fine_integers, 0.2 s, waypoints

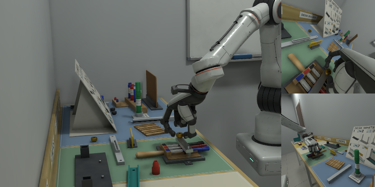R 477 186 41, 1 0 -100, 37 -93 0, 8, tips 10 45 155, 40 86 157, 9 63 98, -14 59 88, -31 58 80. Base. Camera 682 1458 483, -5 -98 -21, -100 6 -3
47706,18584,4143,-30814,-5933,-112,826,1020,4474,15480,3958,8556,15655,904,6305,9829,-1423,5940,8839,-3117,5762,7981,0,0,0

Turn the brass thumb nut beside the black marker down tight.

47699,18582,4148,-30814,-5930,-110,0,1171,5218,15322,3774,7818,15494,903,6305,9766,-1428,5941,8861,-3077,5765,7978,-2,-13,0
